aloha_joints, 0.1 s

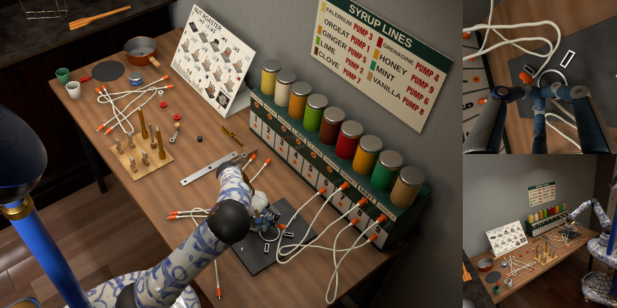R joints 21 42 58 111 102 -70 127, 540 56 74, 34 -43 -84, -53 65 -55, 0, tips 0 -5 135, 7 5 135, -7 4 136. Torso joints 514. Base. Camera -20 -502 1324, 38 53 -76, 81 -59 0
[0.371, 0.736, 1.004, 1.945, 1.775, -1.215, 2.219, 0.00, 0.000, -0.005, 0.135, 0.007, 0.005, 0.135, -0.007, 0.004, 0.136, 0.514, 0.000, 0.000, 0.000]

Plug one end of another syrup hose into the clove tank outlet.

[0.348, 0.753, 1.004, 1.914, 1.767, -1.214, 2.180, 0.00, 0.000, 0.002, 0.130, -0.002, -0.001, 0.129, 0.002, -0.001, 0.129, 0.514, 0.000, 0.000, 0.000]
